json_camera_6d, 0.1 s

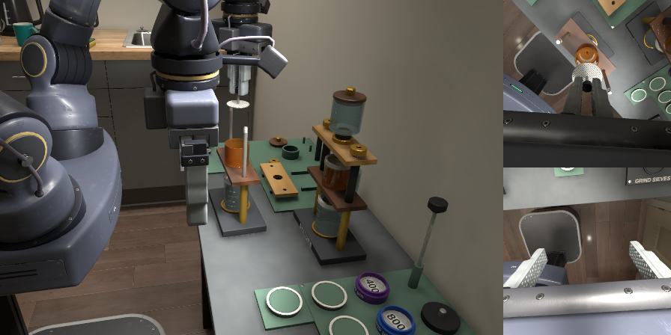R -70 20 448, -4 88 47, 22 47 -86, 110. L -25 -155 743, -4 88 47, 84 29 -46, 11. Base. Camera 503, 4 -88 -47
{"right": {"position": [-0.070, 0.020, 0.448], "rotation": [0.974, -0.069, 0.217, 0.224, 0.468, -0.855], "gripper": 0.110}, "left": {"position": [-0.025, -0.155, 0.743], "rotation": [0.544, -0.374, 0.752, 0.838, 0.287, -0.463], "gripper": 0.011}, "base": [0.000, 0.000, 0.000]}

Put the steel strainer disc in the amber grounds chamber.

{"right": {"position": [-0.070, 0.020, 0.448], "rotation": [0.974, -0.070, 0.217, 0.224, 0.467, -0.855], "gripper": 0.110}, "left": {"position": [-0.025, -0.149, 0.746], "rotation": [0.545, -0.374, 0.751, 0.838, 0.286, -0.465], "gripper": 0.000}, "base": [0.000, 0.000, 0.000]}
